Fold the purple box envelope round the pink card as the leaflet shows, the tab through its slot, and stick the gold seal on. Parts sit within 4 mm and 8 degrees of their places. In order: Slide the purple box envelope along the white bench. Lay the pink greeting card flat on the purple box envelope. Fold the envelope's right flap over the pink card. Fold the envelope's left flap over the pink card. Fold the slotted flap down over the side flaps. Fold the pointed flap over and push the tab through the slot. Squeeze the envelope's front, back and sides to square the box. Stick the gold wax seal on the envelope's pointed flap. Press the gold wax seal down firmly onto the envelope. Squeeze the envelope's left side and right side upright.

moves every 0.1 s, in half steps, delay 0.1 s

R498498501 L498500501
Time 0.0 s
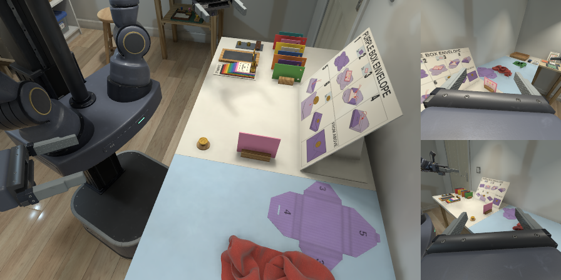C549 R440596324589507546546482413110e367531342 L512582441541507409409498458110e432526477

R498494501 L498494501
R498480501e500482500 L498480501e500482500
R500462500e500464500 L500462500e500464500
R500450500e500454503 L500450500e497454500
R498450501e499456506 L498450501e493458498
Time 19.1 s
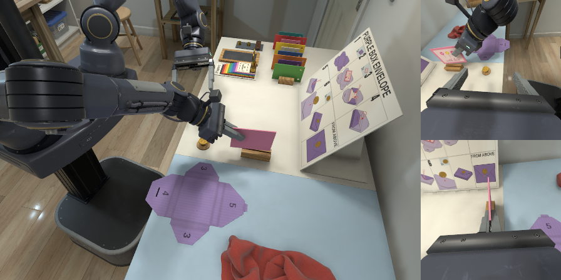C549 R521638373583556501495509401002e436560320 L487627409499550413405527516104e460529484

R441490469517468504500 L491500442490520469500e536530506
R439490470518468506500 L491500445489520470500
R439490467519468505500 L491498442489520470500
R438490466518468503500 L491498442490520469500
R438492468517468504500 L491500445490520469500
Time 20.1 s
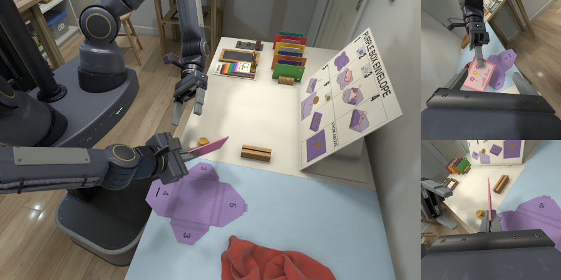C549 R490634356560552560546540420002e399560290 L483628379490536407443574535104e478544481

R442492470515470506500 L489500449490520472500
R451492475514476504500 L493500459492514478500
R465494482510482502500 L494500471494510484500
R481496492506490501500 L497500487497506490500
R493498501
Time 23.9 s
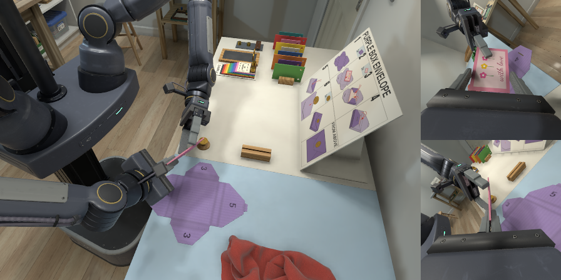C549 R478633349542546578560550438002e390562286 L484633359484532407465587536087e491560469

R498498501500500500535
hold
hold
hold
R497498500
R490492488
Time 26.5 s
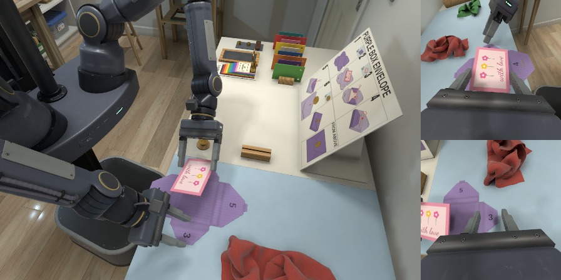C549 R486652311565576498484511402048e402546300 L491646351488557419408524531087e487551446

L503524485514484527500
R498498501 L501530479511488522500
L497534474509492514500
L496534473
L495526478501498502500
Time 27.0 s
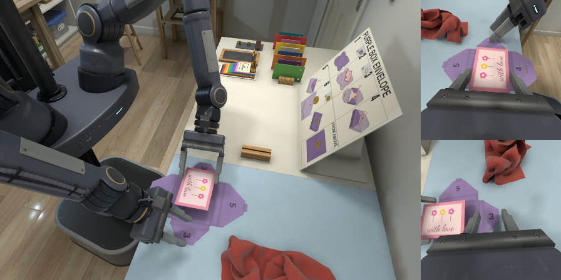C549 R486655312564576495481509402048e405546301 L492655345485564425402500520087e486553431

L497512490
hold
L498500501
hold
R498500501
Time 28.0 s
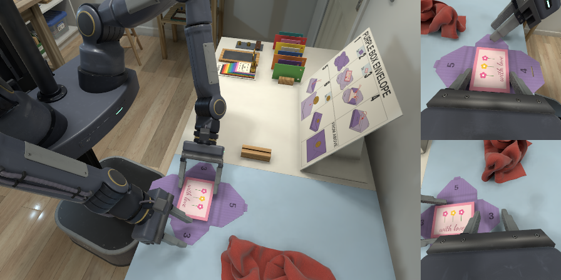C549 R486657312564576494480509402048e406548300 L492659343485565425402500519087e487557430

hold
hold
hold
L497498503500500500507
hold
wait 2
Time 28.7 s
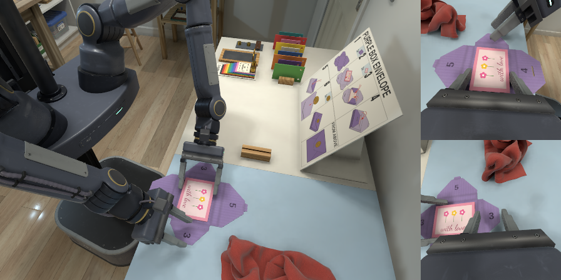C549 R486657312564576494481509402048e406548300 L492660343485565425402500519087e487557430

hold
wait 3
R500504503 L498500501
R500510503 L500502500
R500514503 L500504500
R498514501 L498508501
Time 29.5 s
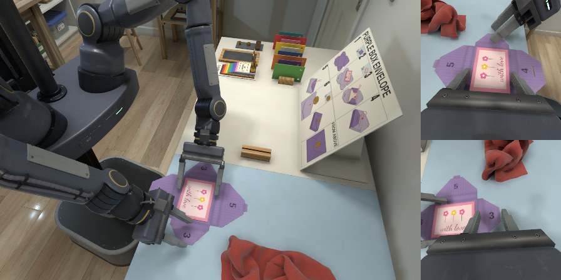C549 R486658312564576494481509402048e407549300 L492660342485564425402500519094e488558429

R498512504 L498512504
R501504507 L498516504
R502502512 L498518504
R501502514
R502502512 L499518506
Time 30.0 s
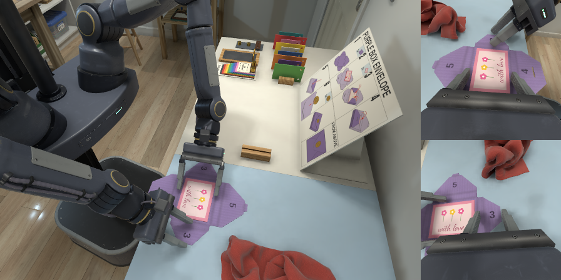C549 R486660313564576493480508402049e408551299 L492660342485563424402500520094e488559430

hold
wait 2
R500498510
R500494510
R499490508
R498490507
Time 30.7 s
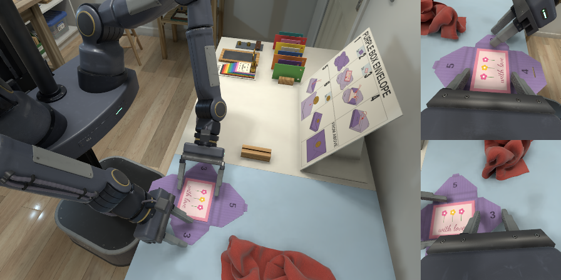C549 R486660313564576493480508402049e408551299 L492660342485563424402500520094e489559430

R498496501
R497502497
R497506497
R500508500
R501504507
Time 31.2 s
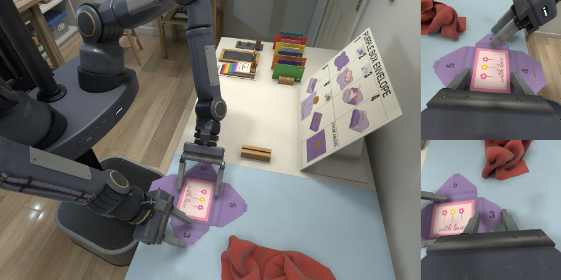C549 R486660313564576494481509402048e407551299 L492660342485563424402500520094e489559430

R502500512
R502496512
R500492510
R500488510
R502484509
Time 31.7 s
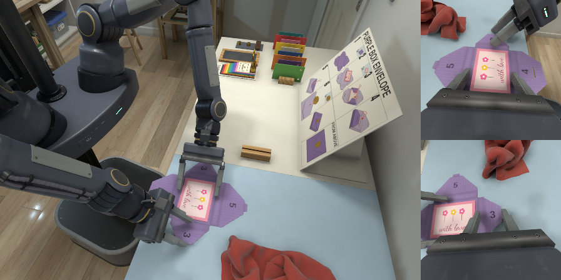C549 R486659313564576493480508402049e408550299 L492660342485563424402500520094e489559430

R506482511
R509484511
R513484513
R516484516499498498500
R517492520490498500500
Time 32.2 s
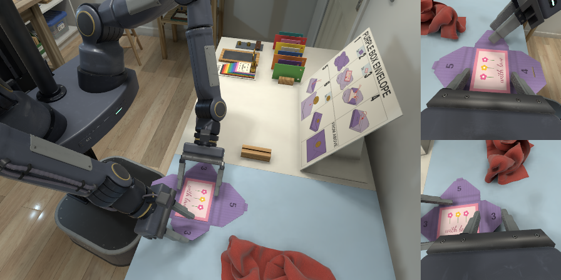C549 R488655314564576493480508402049e408547302 L492660342485563424402500520094e488559430

R513502523483498504500
R508504516485498504500
hold
R500500503
hold
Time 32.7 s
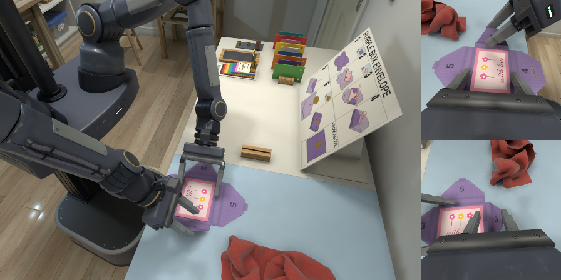C549 R490655317563577486481498402048e415544309 L492660342485563424402500520094e489559430

R500498503500500500460
hold
hold
hold
R498500501
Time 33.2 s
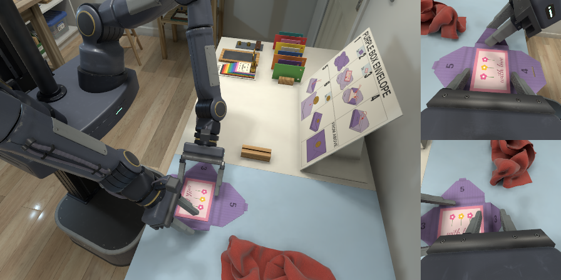C549 R490655317563577486481498402027e415544310 L492660342485563424402500520094e489559430

hold
hold
hold
R498500501497500500500
R500506503486500501500
R500514503471500506500
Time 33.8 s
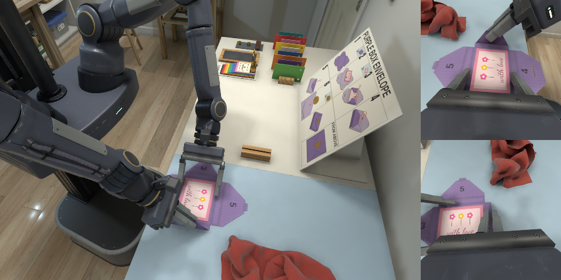C549 R490655317563577486481497402007e415544310 L492660342485563424402500520094e489559430

R500518503465500508500e562502563
R500518500465500508500
R499512498473500504500
R499504498484502503500
R498496501507502499500
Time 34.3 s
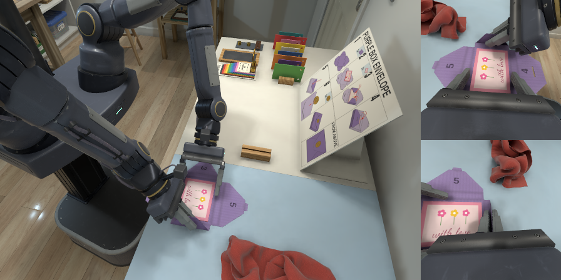C549 R490659318559573465482470406007e428545322 L492660342485563424402500520094e489559430

R498490501526500494500
R497488497535500492500
R497490497533500493500
R500492500522500495500
R500496500
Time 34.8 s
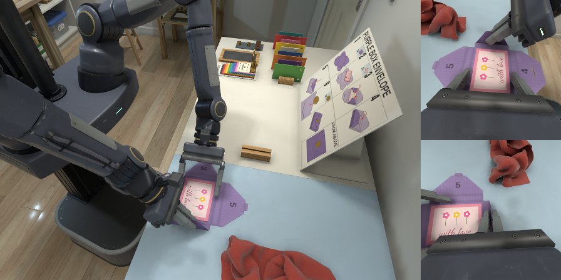C549 R490658317562576481480491402007e419545312 L492660342485563424402500520094e489559430

hold
hold
hold
R497500503509498498540
R497500503519496498540
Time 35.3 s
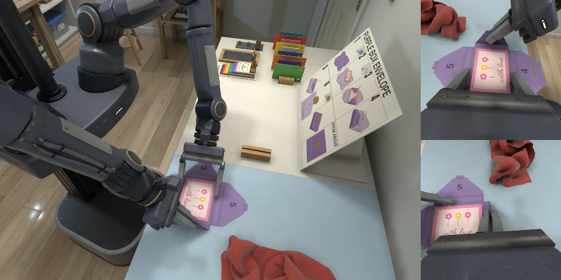C549 R490657318562576484481495402007e417545310 L492660342485563424402500520094e489559430

R495500504520496496540
R494500508517496496533
R493504514516494497500
R491506515512492498500
R488508523506488498500
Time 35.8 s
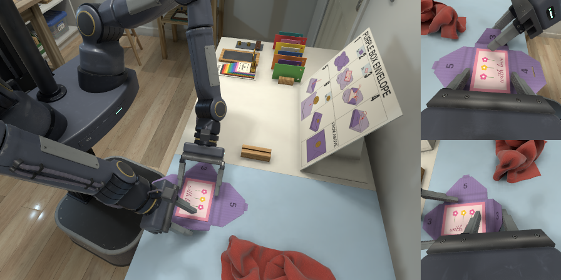C549 R489658319565576498485511402047e411549302 L492660342485563424402500520094e489559430

R486506527502488499500
R492504522500492500500
R499500514
R500496510
R502492512
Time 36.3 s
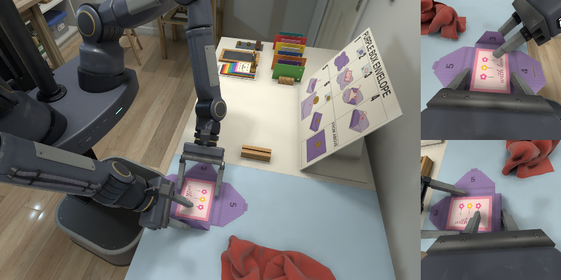C549 R487659324565576504492512401048e409552299 L492660342485563424402500520094e489559430

R503492516497498500500
R502492519496498501500
R502494522496498501500
R502496522
R501500517
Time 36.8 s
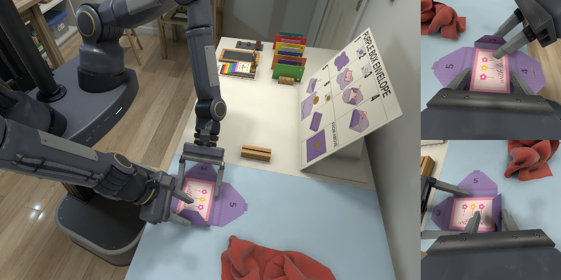C549 R487657327565576501492508401048e412548303 L492660342485563424402500520094e489559430

R501496507
R494490505498492501500
R488484505496484501500
R485482504494482499500
R485482504492482499500
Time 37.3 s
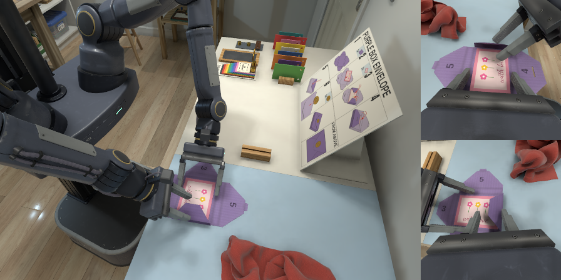C549 R486655328564577505501505400048e409546303 L492660342485563424402500520094e489559430

R489492509486478499500
R493502511482474497500
R495510512480472498500
R495510512479472497500
R495510512479472494500
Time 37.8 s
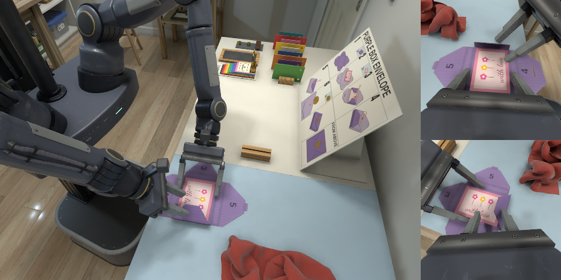C549 R484655330564576507522491403048e409545304 L492660342485563424402500520094e489559430

R495510509481472492500
R495510507481472492500e505512493
R494510505481474492500e503512495
R495510504488484495500
R497510500 L498516507
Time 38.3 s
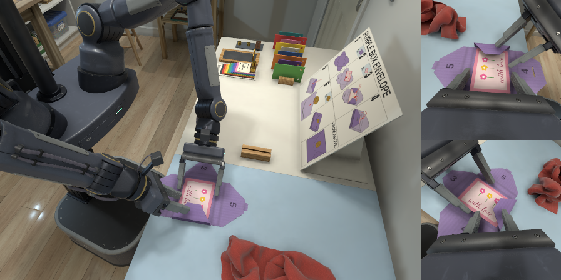C549 R483658332567573510544472415048e410549302 L492660342485563424402500520094e488559430

R498512501 L498504507
R498514501501500502500 L498490504
R500514500 L497488500
hold
hold
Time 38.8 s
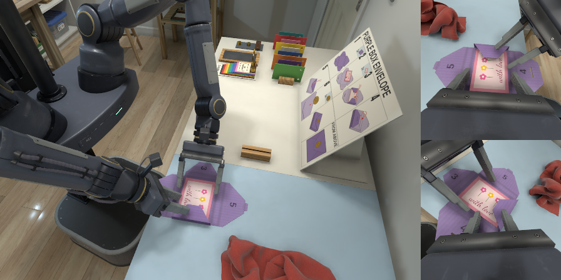C549 R483659332567573512544473415047e409550300 L491659343485564425402500519094e487557430

hold
L503488513506490501460
R498514501 L505478525514480501460
L504478533518474500460
L505486535521474501500
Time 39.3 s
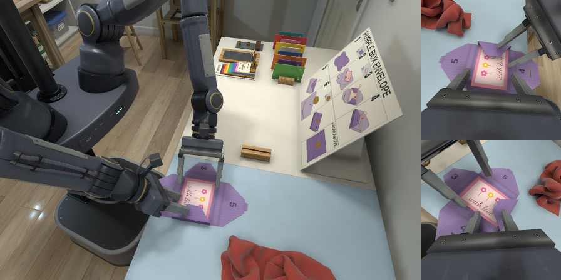C549 R483659332567573512544473415047e409550300 L492656346492569428401498510094e485552431

L506488536523472502460
L506488536523470502473
L506490536520470502500
L505490535518468500500
L504494530514466501500
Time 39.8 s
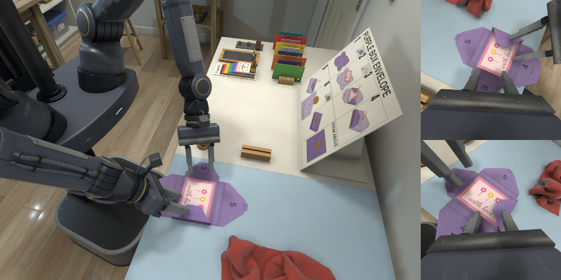C549 R483659332567573512544473415047e409550300 L494653355508582443402497482046e474539427

L503498526511466501500
L503502523507466499500
L502500519504464499500e544522554
L506500516500464497500e537524539
L499504508497464497500e531526521
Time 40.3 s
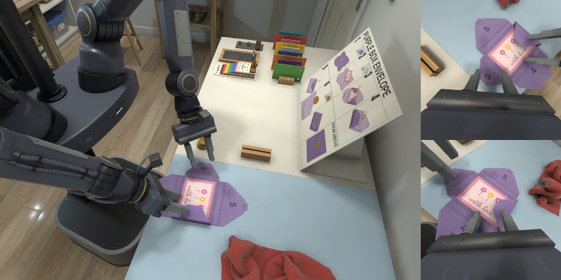C549 R483659332567573512544473415047e409550300 L495653362527586456415500448046e476539433

L501508507493464495500
L504508505491464495500
L503508503492466496500
L500508503492466496500
L500508503491464495500
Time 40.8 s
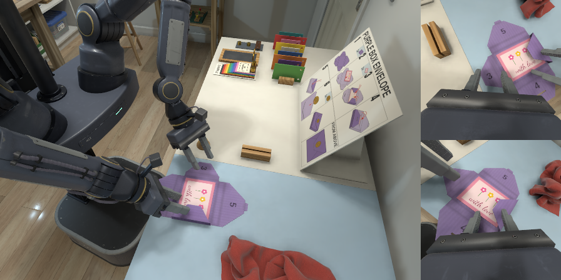C549 R483659332567573512544473415047e409550300 L496655363543582462436498423046e482546434

L501508504489464496500
L501508504491466495500
L499508506491466495500
L498508504492468496500
L501510504493472495500
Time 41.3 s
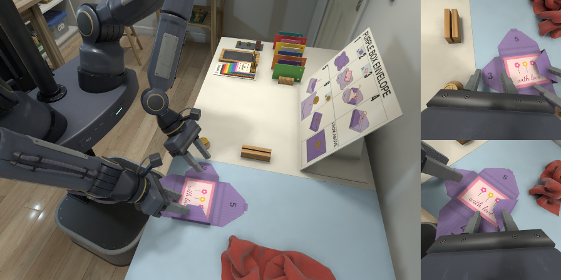C549 R483659332567573512544473415047e409550300 L496657364557577470461493408046e484552428

L500516503496482498500
L498520501499492498500
L499512496
L498504491
L497504490
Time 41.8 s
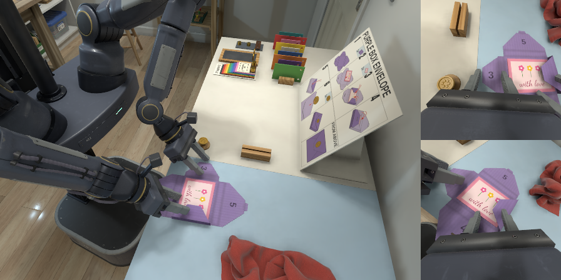C549 R483659332567573512544473415047e409550300 L496660364562575476472492404047e485557423

L498504488
hold
L498502491497502503500
L498502494
hold
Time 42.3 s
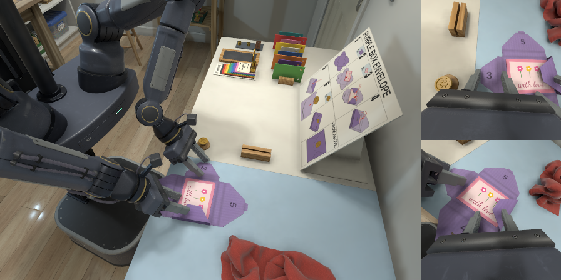C549 R483659332567573512544473415047e409550300 L496660363562575476472493404047e484557422

hold
R500516500 L496498495
L496496495
L498492494
L497490497
L498494501
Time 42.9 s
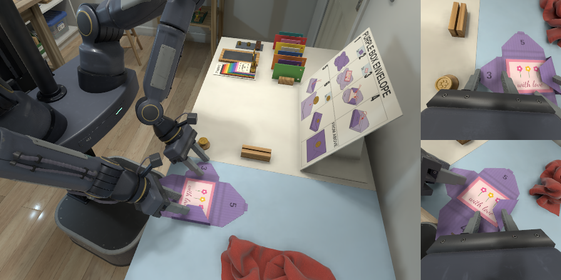C549 R483659332567573512544473415047e409550300 L496659363561575476472492404047e484557422

L499502506
L502506509
L500508503
L498504494
L497500490
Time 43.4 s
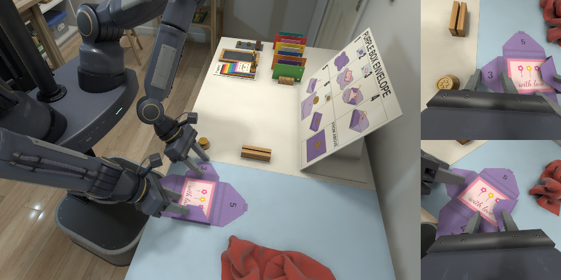C549 R483659332567573512544473415047e409550300 L496660363561575475472492404046e485557423

L497498490
L498494494
L498486494
L498482494498502501500
L499484493502502512500
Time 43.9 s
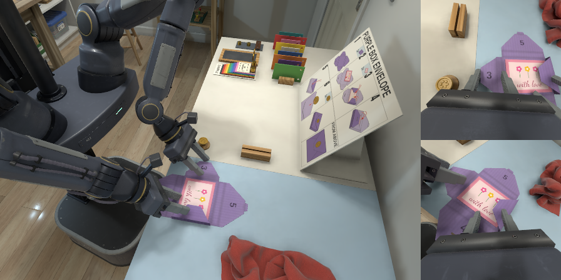C549 R483659332567573512544473415047e409550300 L496658363561575476472492404047e484556423

L501486492505502522500
L505484488506498529500
L508486488508492532500
L510492490508492535500
L508498491506494536500
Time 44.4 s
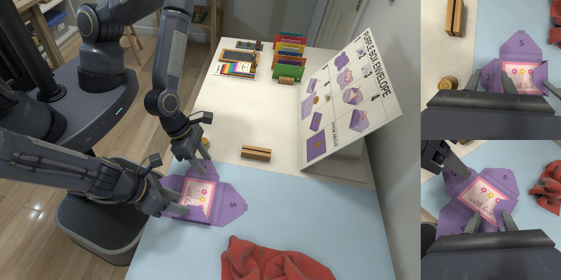C549 R483659332567573512544473415047e409550300 L498655360543589482477492403046e484551428

L508502491509496536500
L507504489514498535500
L505508491520500530500
L502510493524500527500
L496506495516500516500
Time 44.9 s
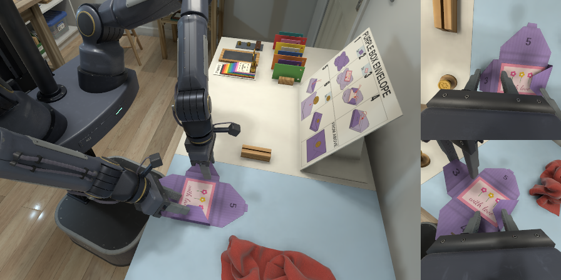C549 R483659332567573512544473415047e409550300 L500656358514599496482499402046e488559430

L497502500507500505500
hold
hold
L500498503500500500462
hold
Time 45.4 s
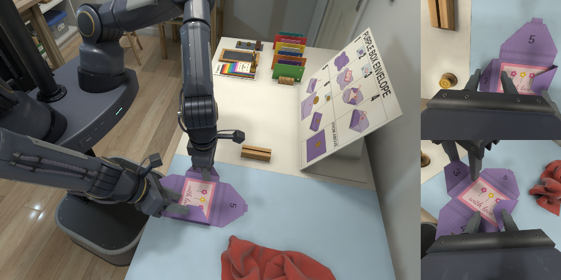C549 R483659332567573512544473415047e409550300 L500657357509600502482503402046e489563426

hold
L500500500
hold
hold
hold
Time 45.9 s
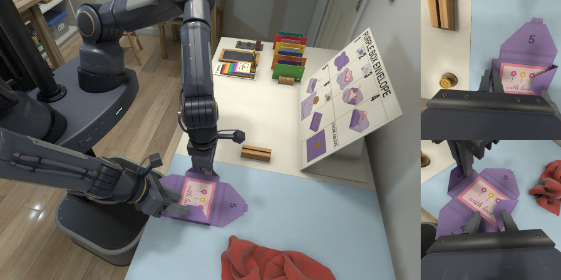C549 R483659332567573512544473415047e409550300 L500657357509600502482503402006e489563426

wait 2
L501506502514500501500
L503514500529500504500
L499520498536498506500
L498520501537498504500
L498514504528498500500
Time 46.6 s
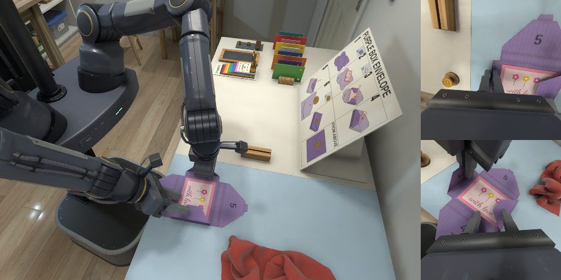C549 R483659332567573512544473415047e409550300 L500660357505597522482523404006e485571413

L500504503516500497500
L500498503493500501500
L500492503473500504500
L500490503464500506500
L498490501467500507500
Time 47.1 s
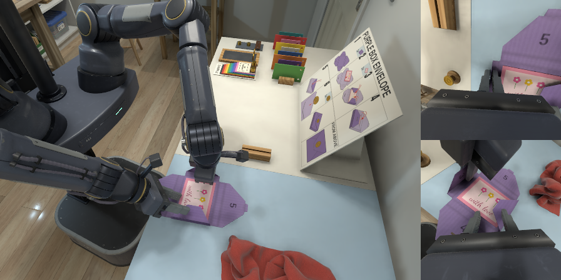C549 R483659332567573512544473415047e409550300 L500660357504598520482520404006e488569418

L500494503478500505500
L500496500
hold
hold
hold
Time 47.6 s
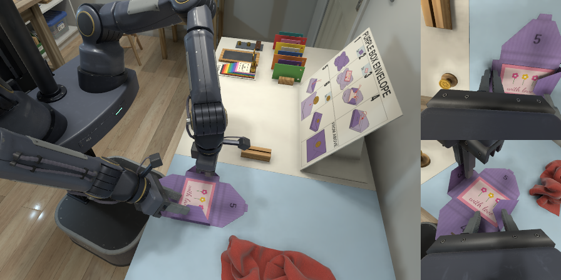C549 R483659332567573512544473415047e409550300 L500659357501600507481507402006e490567424

L497498500488500502540
L497498497477502503540
L497500497474502506540
L496500493475500505540
L497500487478500505540
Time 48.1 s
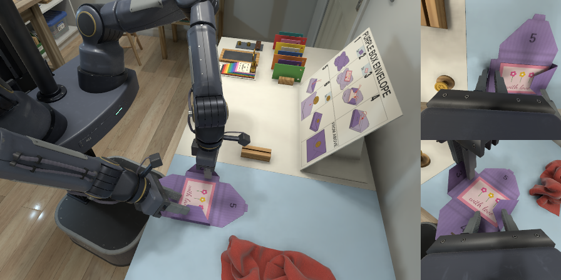C549 R483659332567573512544473415047e409550300 L499659356498600492481492402030e492567432

L497500484483500504540
L493500479487500503540
L492500475493500501534
L494500474497500500500
L494500474
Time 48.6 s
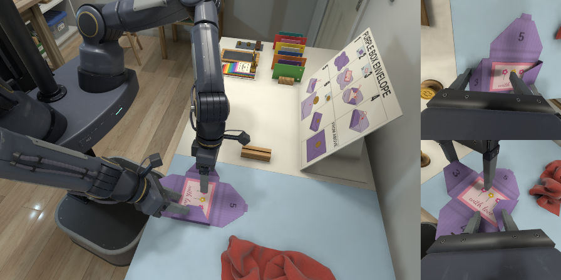C549 R483659332567573512544473415047e409550300 L498659352496598480481480404095e493569434

L495500478
L496500480
L497500484500500503500
L498500488
L500496490501502502500
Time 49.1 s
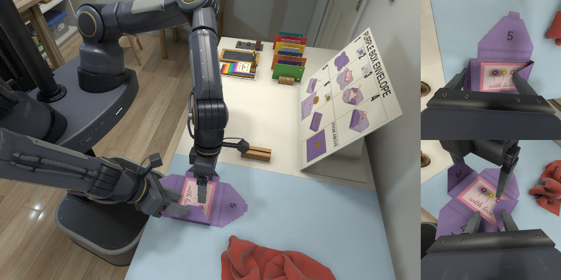C549 R483659332567573512544473415047e409550300 L497659346495598480481480404101e492571429

L500494490503502503500
L500492487504500505500
L499494486503500503500
L497494484504502502500
L499498486504502502500
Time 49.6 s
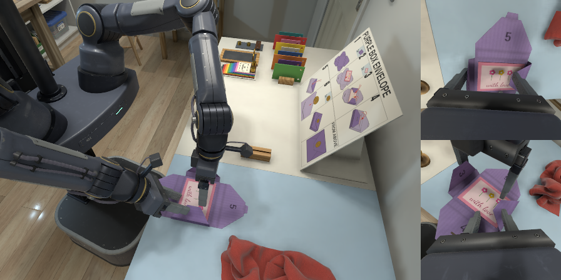C549 R483659332567573512544473415047e409550300 L498658343493598484481483403101e492572425

L500500490503500503500
L501498494503500503500
L502492499506500501500
L500486500509500498500
L500484500510500497500
